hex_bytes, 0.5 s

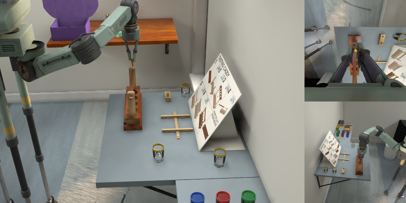R -117 706 1700, 0 100 0, 100 0 3, 11. Base. Camera 942, -1 49 87, 100 2 0

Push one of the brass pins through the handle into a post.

7F37DF81E800800800F2F800800800
